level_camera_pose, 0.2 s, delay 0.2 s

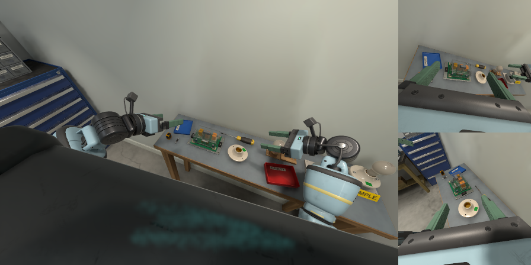R 287 435 340, -66 49 57, 65 -1 76, 76. L -118 361 386, 61 45 66, 79 -27 -55, 110. Base. Camera 641, 0 75 66, 100 0 0
R572609335434549557565499576076 L471590346561545566579473445110 B500500500

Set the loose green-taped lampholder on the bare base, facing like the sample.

R563629342439567543557500582076 L471590347
